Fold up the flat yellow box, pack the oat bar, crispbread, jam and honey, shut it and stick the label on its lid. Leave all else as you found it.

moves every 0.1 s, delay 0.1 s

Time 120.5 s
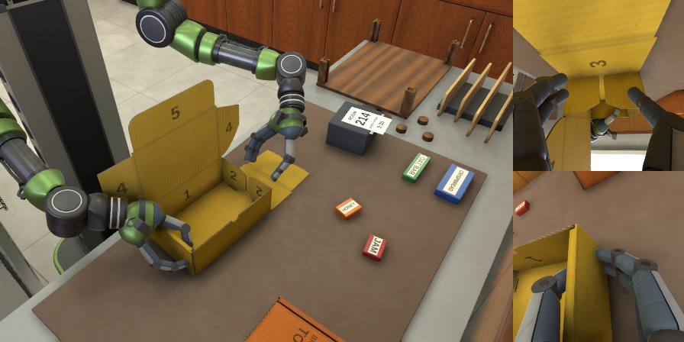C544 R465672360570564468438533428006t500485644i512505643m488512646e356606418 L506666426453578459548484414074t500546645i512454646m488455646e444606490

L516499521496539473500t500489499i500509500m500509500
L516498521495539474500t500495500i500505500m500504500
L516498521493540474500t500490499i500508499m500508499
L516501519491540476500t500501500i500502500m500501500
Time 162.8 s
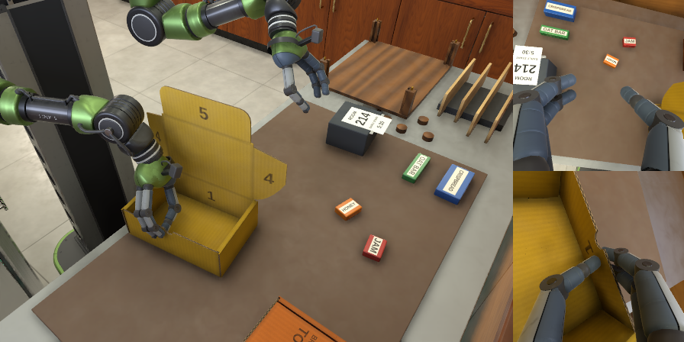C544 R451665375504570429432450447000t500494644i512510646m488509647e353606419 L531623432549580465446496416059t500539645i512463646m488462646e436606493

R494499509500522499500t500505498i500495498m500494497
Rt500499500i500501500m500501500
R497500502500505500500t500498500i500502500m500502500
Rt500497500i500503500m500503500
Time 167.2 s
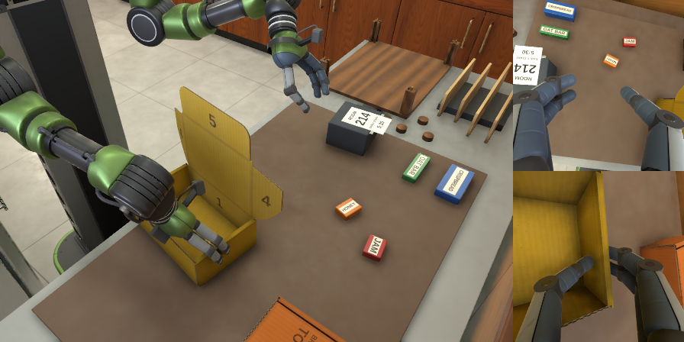C544 R481665360561579495559450437012t500486646i512516647m488512647e386599399 L531623432549580465446496416059t500539645i512463646m488462646e436606493

Rm500495500
Rm500494500
Rm500499500
Rt500510496i500493497m500493496
Rt500519492i500486495m500487493
Rt500524488i500482493m500482491
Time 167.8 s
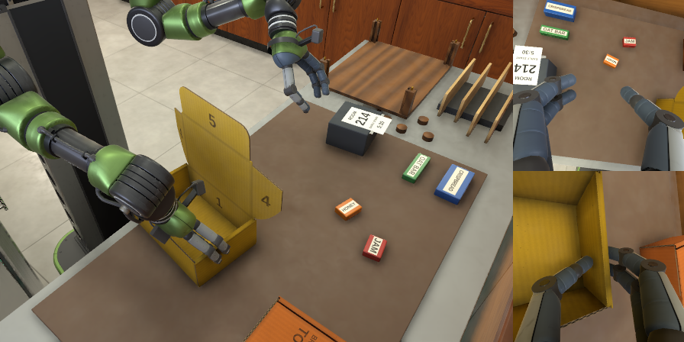C544 R481665360561579495559450437009t500486645i512514646m488509647e386599399 L531623432549580465446496416059t500539645i512463646m488462646e436606493

R498499499500501500500t500521489
R490499495500509499500i500483493m500482491
R480499489500519499500
R472500486500527500500
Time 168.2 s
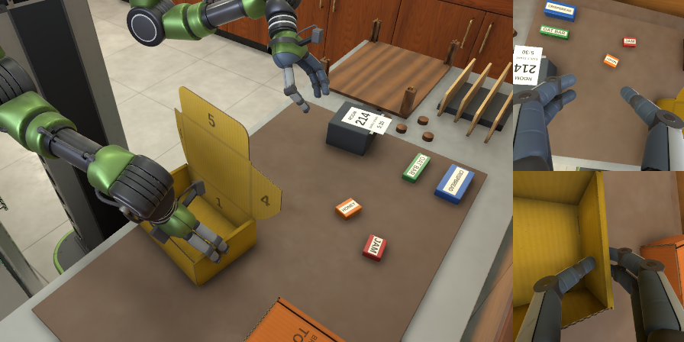C544 R480665359560579492556450434006t500488644i512513646m488508646e383600400 L531623432549580465446496416059t500539645i512463646m488462646e436606493

R470499486500531500500
R469499488499532500500
R469499491499532500500
R469500493499531499500t500519491m500480490
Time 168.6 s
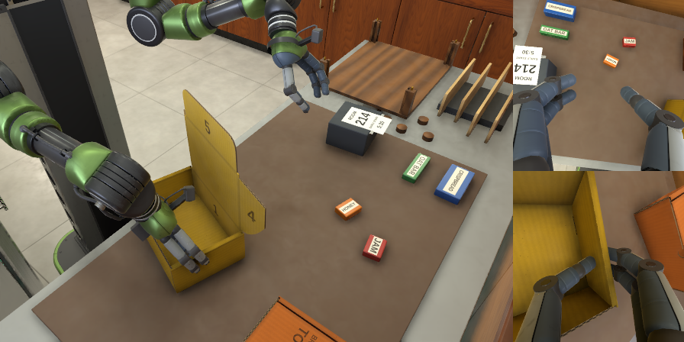C544 R470664354554579472531450419006t500488643i512513645m488509647e373603405 L531623432549580465446496416059t500539645i512463646m488462646e436606493

R469500495500531499500
R469500498500531499500
R470499501500531500500
R471499504500532500500
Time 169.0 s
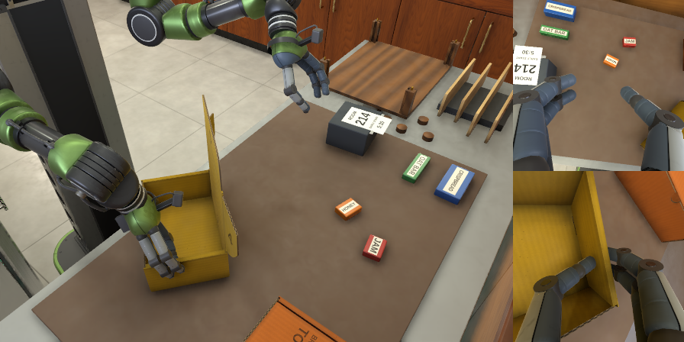C544 R460665352541579455500450413006t500488643i512513645m488509647e365605412 L531623432549580465446496416059t500539645i512463646m488462646e436606493

R472499505499532500500
R473500507499532500500
R474500509499531500500
R476500512500531499500m500479489
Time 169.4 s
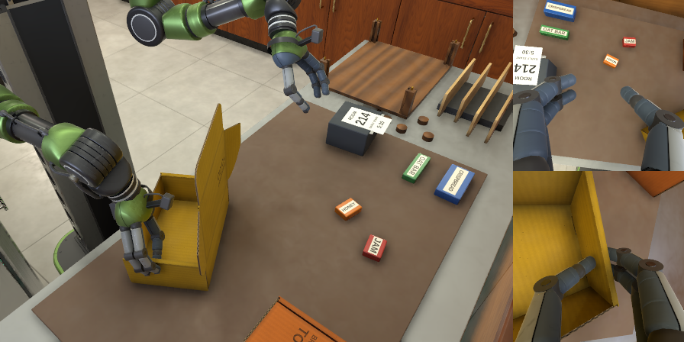C544 R450665353521579443470450419006t500488643i512512645m488509647e358606416 L531623432549580465446496416059t500539645i512463646m488462646e436606493

R478499514500531499500
R480500516500532500500
R482499515499530500500
R487500511499522500500
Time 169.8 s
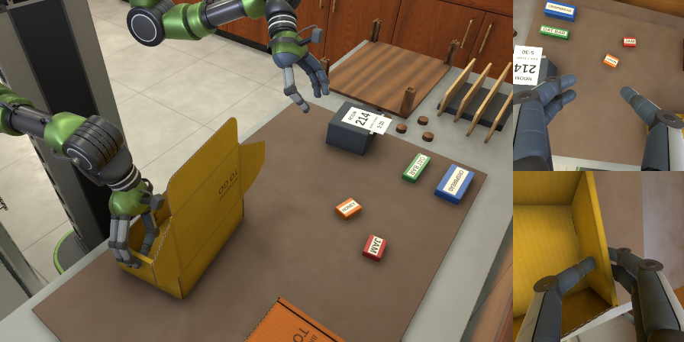C544 R442665358501579439443450434006t500488644i512512646m488510647e355606418 L531623432549580465446496416059t500539645i512463646m488462646e436606493

hold
hold
R499499501500501500500
hold
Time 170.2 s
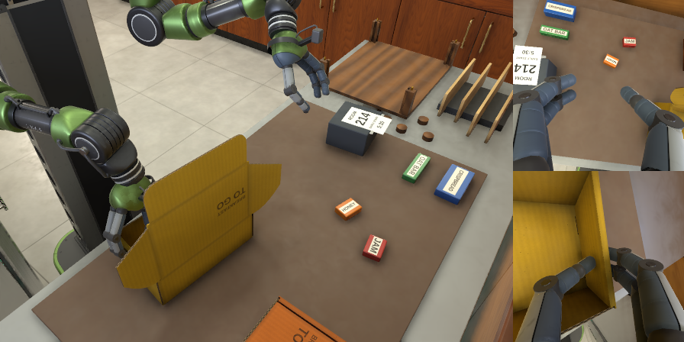C544 R440665360492579439434450444006t500488644i512513646m488509646e354606419 L531623432549580465446496416059t500539645i512463646m488462646e436606493

hold
B500503499
B499512494
B497524487
B495537480
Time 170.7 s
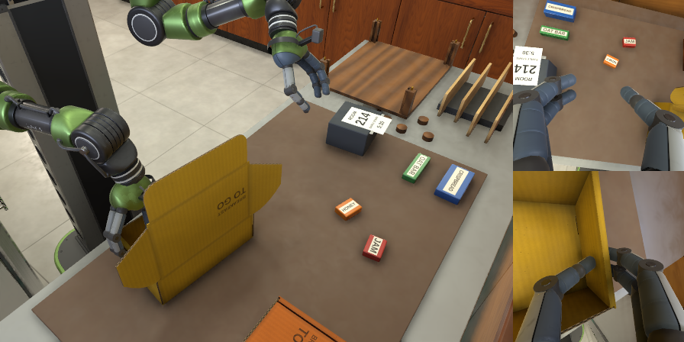C544 R440665360491579440433451444005t500488644i512513646m488509646e356606423 L532623432549580465446497416059t500539645i512463646m488462646e439606495

B495548475
B494556471
B494560468
Rt500518492 B494561467
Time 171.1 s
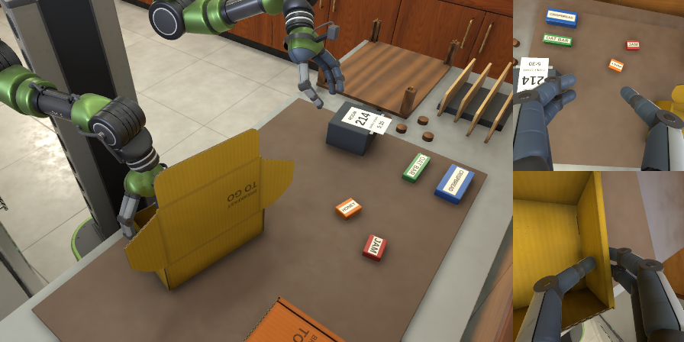C544 R446664373487579440429450450005t500488644i512513646m488508646e367606441 L543623437546580461440496420059t500539645i512463646m488462646e456606507

B495560468
B495555471
B495548475
R498500500 B496538480
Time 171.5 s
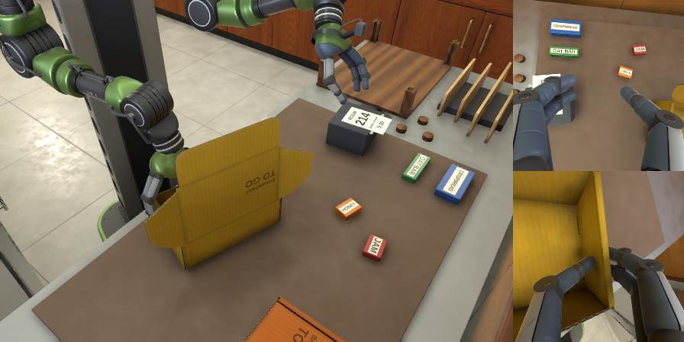C544 R454664385481579442425450456006t500488644i512513646m488508646e381606459 L557624440542580457433496426059t500539645i512463646m488462646e475606517

B497526486
B498513493
hold
hold
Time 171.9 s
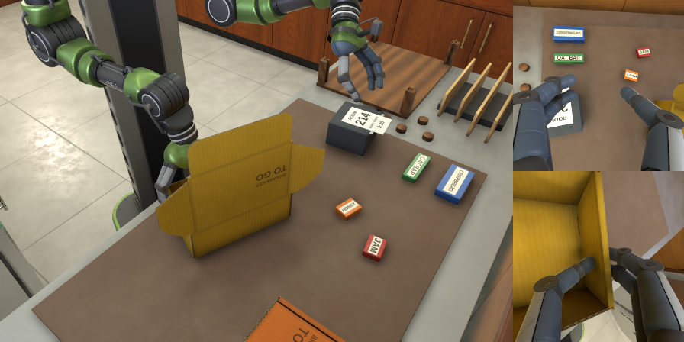C544 R457664390479579442424450459006t500488644i512513646m488508646e385606465 L562624442540580456430496429059t500539645i512463646m488462646e481606521

hold
hold
Ri500483492
hold
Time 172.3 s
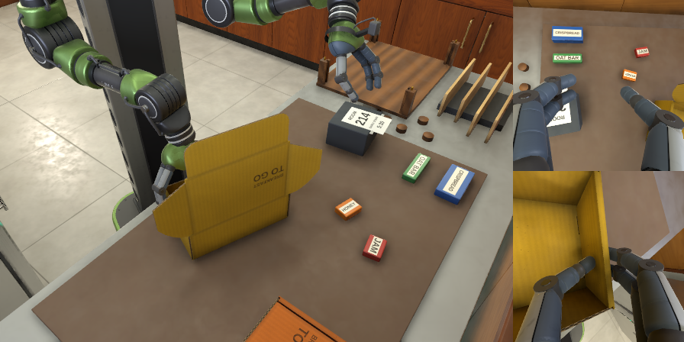C544 R456665389480579443424450459006t500488644i512513646m488508646e385606465 L561623441540580456430496429059t500539645i512463646m488462646e481606520

hold
hold
hold
R499500500500500500500t500512495i500488495m500487494
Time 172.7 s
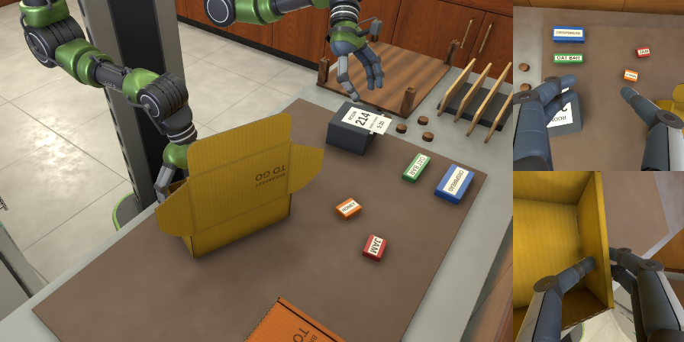C544 R457665389479579442424450459006t500488644i512513646m488508646e385606465 L561623441540580456430496429059t500539645i512463646m488462646e481606520

Rt500503499i500497499m500497499
Rt500499500i500501500m500501500
R499499501t500498500i500502500m500502500
Rt500497500i500503500m500503500
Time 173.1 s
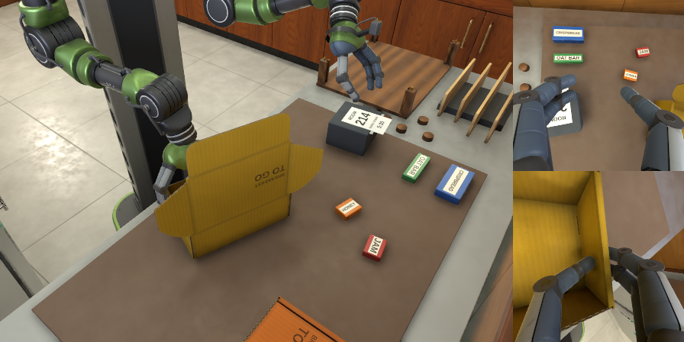C544 R457665389480579443424450459009t500486644i512515646m488510647e385606465 L561623441540580456430496429059t500539645i512463646m488462646e481606520

Rt500494500i500505499m500507499
Rt500491501i500507500m500511500
Rt500494501i500505500m500509500
Rt500497501i500502501
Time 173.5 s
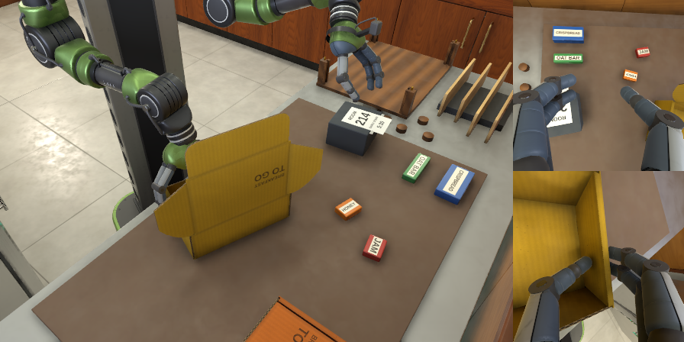C544 R457665389479579443424450459023t500479645i512520646m488518646e385606465 L561623441540580456430496429059t500539645i512463646m488462646e481606520

hold
hold
hold
R499477500501499498500t500497500i500503500m500503500 L527504495505499505500t500506500i500494500m500494500
R498454497502497495500t500496500i500504500m500504500 L554508490510497510500t500514500i500485500m500486500
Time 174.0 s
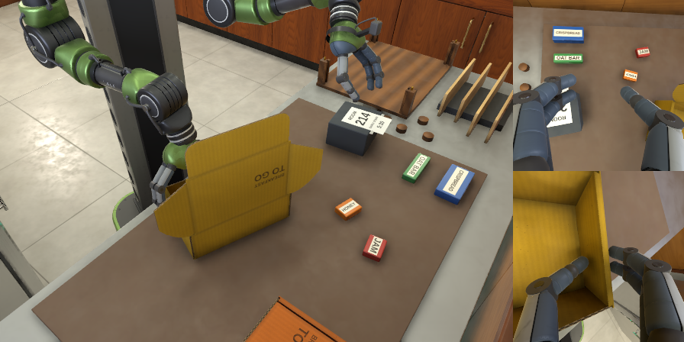C544 R457663389480579443424450458027t500477645i512522647m488522647e385606465 L562624441540581457430496428061t500540646i512462646m488461646e482606519

R491438484505497486500t500488500i500512500m500512500 L579509485515496514500t500522500i500478500m500478500
R483436469507498478500t500485500i500515500m500515500 L586509485517495516500t500526500i500474500m500478501
R473438459507499472500t500488500i500512500m500512500 L587505487519494517500t500518500i500481500m500480500
R466440455505499469500 L580501489519494517500t500511499i500488499
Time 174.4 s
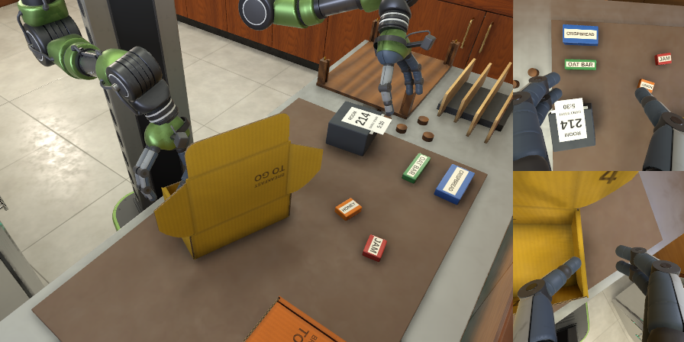C544 R453643382499586448417470453055t500463646i512535647m488535647e384606467 L590628436526593474435497424114t500566646i512435647m488436647e513599503

R461441455502498468500 L556498494514495512500
R460444458499498469500 L529497498
R470459471498499478500 Lt500501500
R482478485498500488500
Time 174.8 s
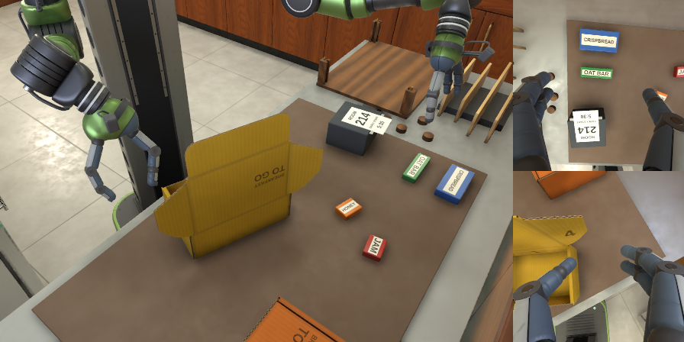C544 R442625368529582450413501451059t500461645i512537647m488537647e385606466 L604628435516598487438500422122t500570645i512430646m488431647e530588495

hold
L499500500500500500500
L499500500
hold
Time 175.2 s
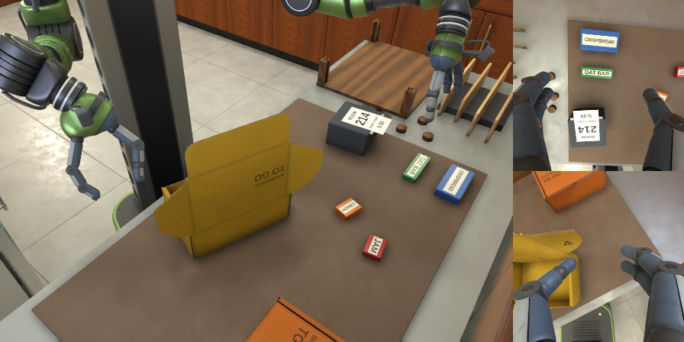C544 R441623366532580449413504451059t500461645i512537647m488537647e385606465 L604628435516598487438500421123t500571645i512430646m488431647e530588495

hold
hold
L497498501
hold
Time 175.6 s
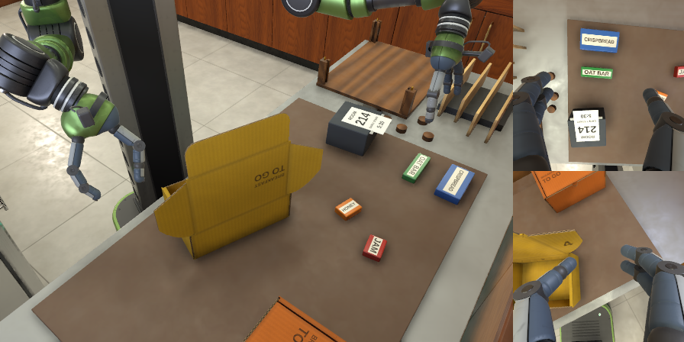C544 R441623366531580449413503451059t500461645i512537647m488537647e385606465 L604628435516598487438500421123t500571645i512430646m488431647e530588495

L498498501
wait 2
R499501500 L499501501
R499506501e500507499 L499506501e500507499
R499514501e500516499 L499514501e500515499
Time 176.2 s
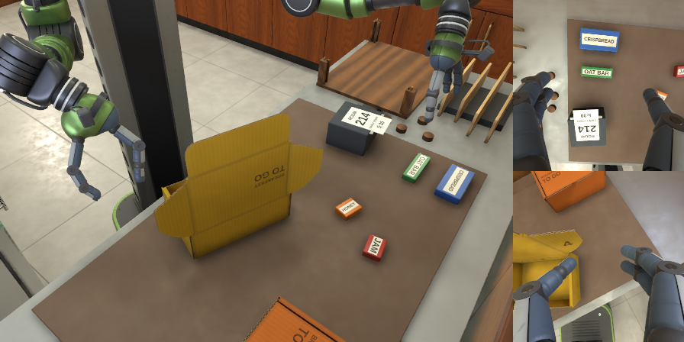C544 R441624366531580449413503451059t500461645i512537647m488537647e385607465 L603628435516598487438500422123t500571645i512430646m488431647e530589495

R499524501e500524499 L499523500e500523499
R499531500e500527500 L499530500e500527499
R499532500e500528500 L499532500e500528499
R499531500e500528500 L499531501e500528500
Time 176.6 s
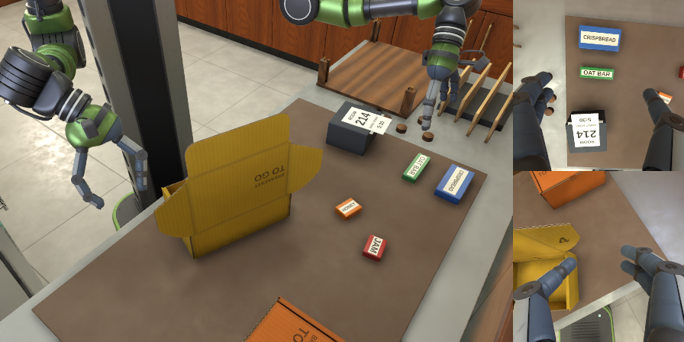C544 R441632366531580449413503451059t500461645i512537647m488537647e385615466 L604636435516598487438500421123t500571645i512430646m488431647e530597495

R498528501e500528499 L498527501e500527499
R498527501e500527499 L498526501e500527499
R499526501e500527499 L499525501e500526499
R499526500e500527499 L499525500e501526499
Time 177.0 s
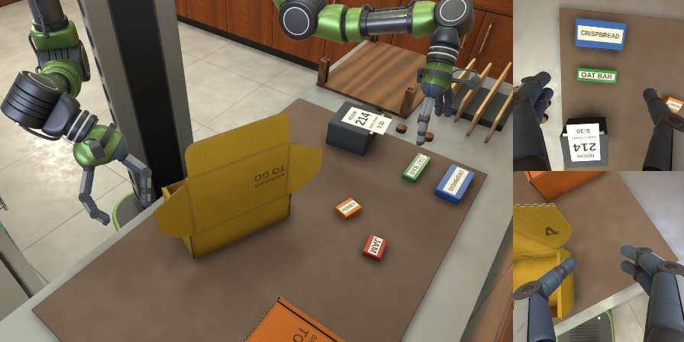C544 R441642366531580449413503451059t500461645i512537647m488537647e385624466 L603646435516598487438500421123t500571645i512430646m488431647e529607495

R499526500e500527498 L499525500e501526499
R499522500e501527497 L499521500e501526499
R499515501e501522497 L499514501e501521499
L499506501
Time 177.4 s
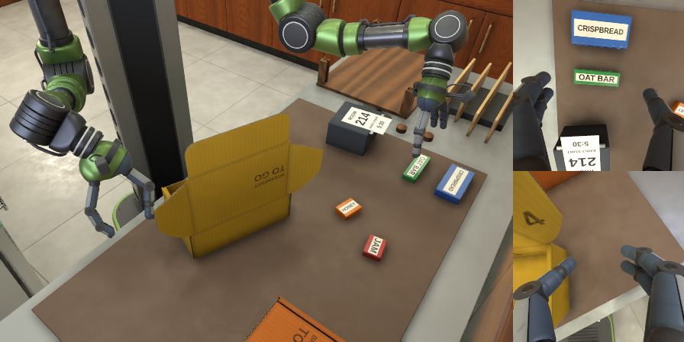C544 R441650366531580449413503451059t500461645i512537647m488537647e385633465 L603654435516598487438500421123t500571645i512430646m488431647e530615495

hold
hold
hold
R499500500
hold
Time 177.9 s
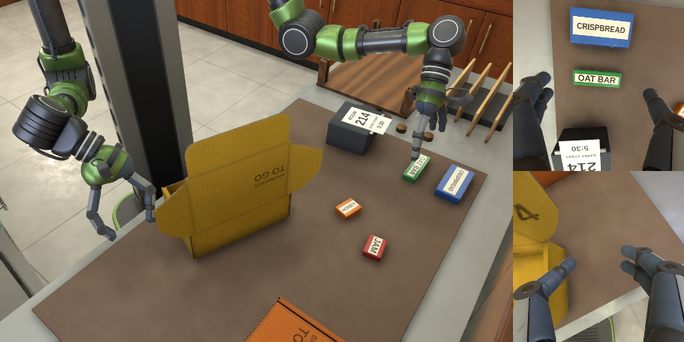C544 R441651366531580449413503451059t500461645i512537647m488537647e385634465 L603655435516598487438500421123t500571645i512430646m488431647e530616495

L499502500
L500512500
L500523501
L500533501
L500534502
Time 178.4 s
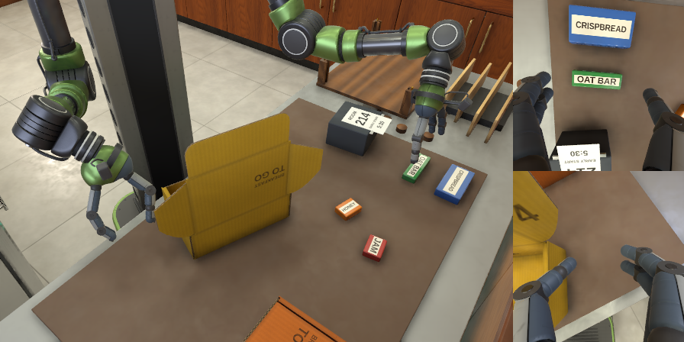C544 R441651366531580449413503451059t500461645i512537647m488537647e385634465 L604660435516598487438500422123t500571645i512430646m488431647e529617496

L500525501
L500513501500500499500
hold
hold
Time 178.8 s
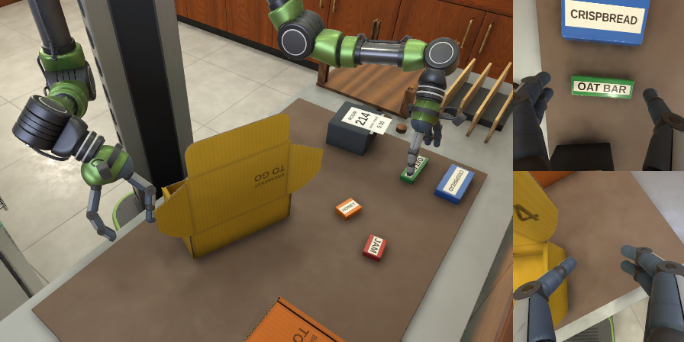C544 R441651366531580449413503451059t500461645i512537647m488537647e385634465 L604668435516598487438500421123t500571645i512430646m488431647e529617496

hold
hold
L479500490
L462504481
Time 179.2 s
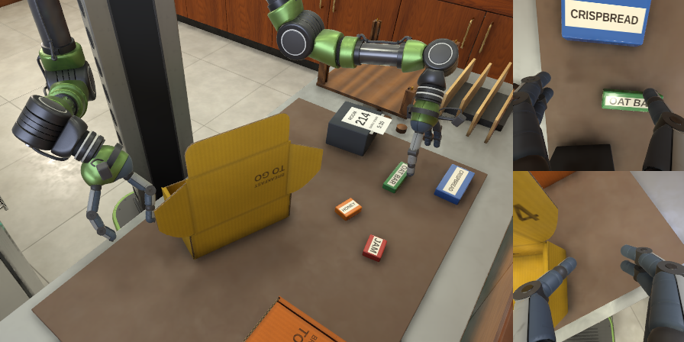C544 R441651366531580449413503451059t500461645i512537647m488537647e385634465 L604668435517598487438500421123t500571645i512430646m488431647e528617496

L459517480
L471527486
L486525494
hold
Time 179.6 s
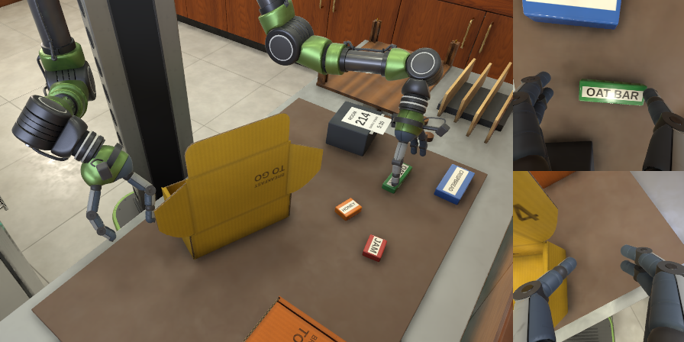C544 R441651366531580449413504451059t500461645i512537647m488537647e385634465 L593673429517598487438500422123t500571645i512430646m488431647e521621496

Lt500494501i500505501m500504500
Li500506501
Li500506500m500504500
Lt500490502i500504500m500504500
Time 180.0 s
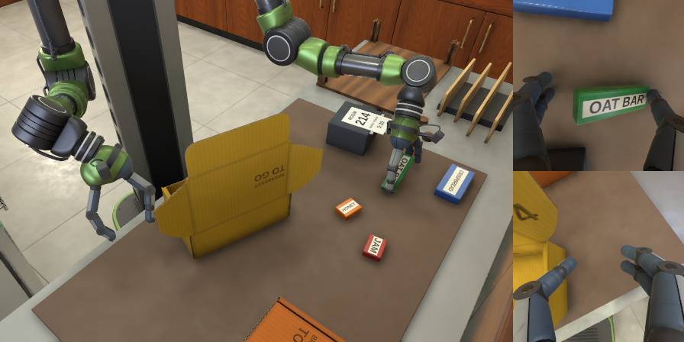C544 R441651366531580449413504451059t500461645i512537647m488537647e385634465 L592675428516598485438498421122t500573644i512435647m488434647e521622496

Lt500490502i500504500m500504500
Lt500490502i500505500m500504500
Lt500490502m500504500
Lt500490502i500504500m500504500
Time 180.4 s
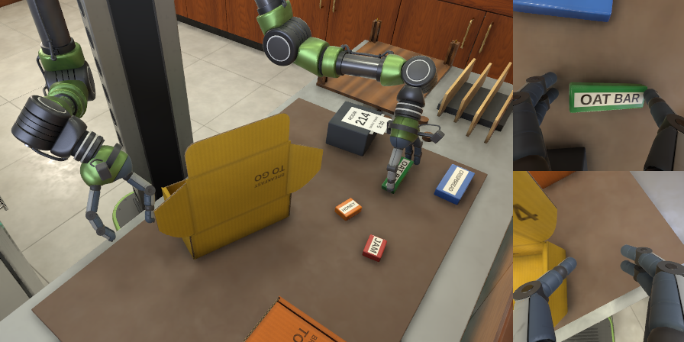C544 R441651366532580449413504451059t500461645i512537647m488537647e385634465 L592675428516598485438498421112t500569644i512440647m488439647e521621496

Lt500490502i500505500m500504500
Lm500504500
Lt500491502i500505500m500504500
Lt500491502i500505500m500504500
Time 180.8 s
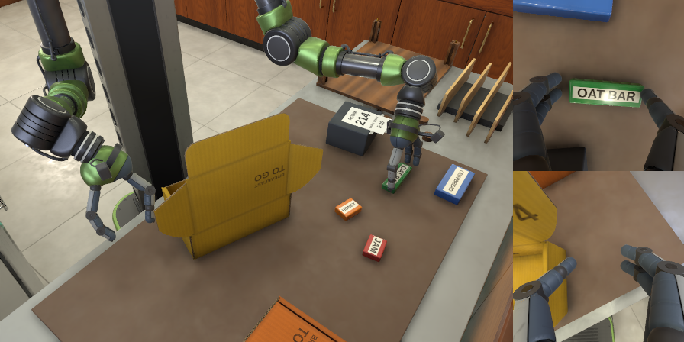C544 R441651366532580449413504451059t500461645i512537647m488537647e385634465 L592675428515598485438498422105t500566644i512445647m488443647e521621496

Lt500491502i500505500m500504500
Lt500491502i500505500m500504500
Li500505500m500504500
Lt500495502i500505500m500504500
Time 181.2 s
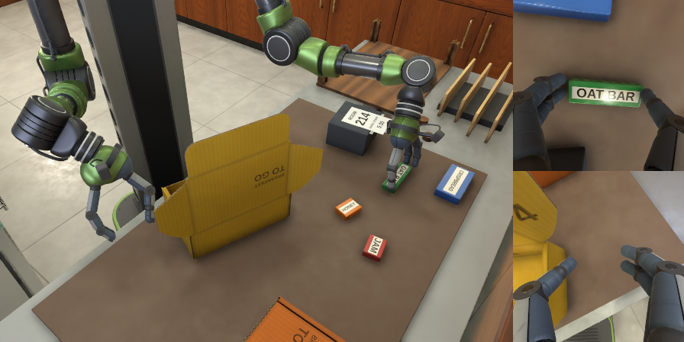C544 R441651366532580449413504451059t500461645i512537647m488537647e385634465 L592675428515598485438498422099t500565644i512451647m488448647e521621496

Li500505500m500504500
Li500505500m500505500
Lt500495502i500499500m500505500
Lt500495502i500499500m500505500
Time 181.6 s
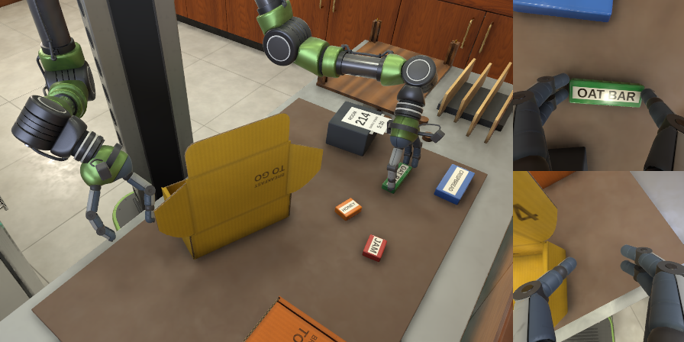C544 R441651366532580449413504451059t500461645i512537647m488537647e385634465 L592675429516598485438498421096t500567644i512454647m488453647e521621496

Lt500495502m500505500
Lt500492502i500503500m500502500
Lt500488503i500506500m500504500
Lt500485503i500508500m500506500
hold
Lt500485503i500507500m500507500
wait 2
L500502502t500488503i500504500m500504500
L499498502t500496503i500492502m500493502
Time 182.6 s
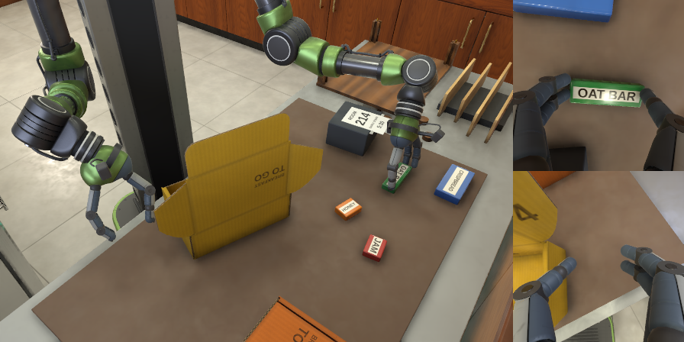C544 R441651366532580449413504451059t500461645i512537647m488537647e385634465 L592674429516598485438498422093t500565644i512456647m488455647e521621496

L499494501t500504502i500480501m500479501
L499492501t500507501i500475500m500481500
L497492500502501499500t500508499i500481498m500482498
L494494499t500507498
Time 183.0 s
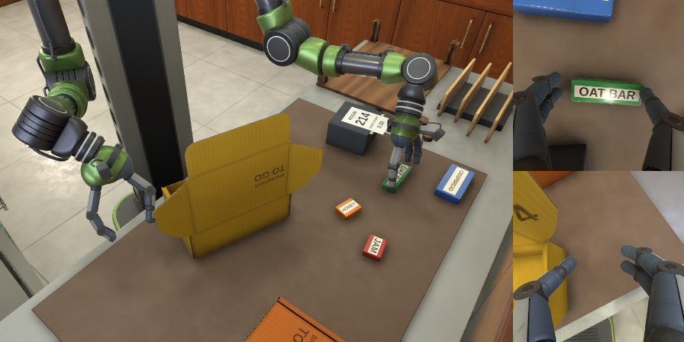C544 R441651366531580449413503451059t500461645i512537647m488537647e385634465 L592673429516598487438499422116t500569646i512435648m488437648e520622496

L492496498t500503499
L492498497t500501500
L492498497500501500500t500499501
L493499497
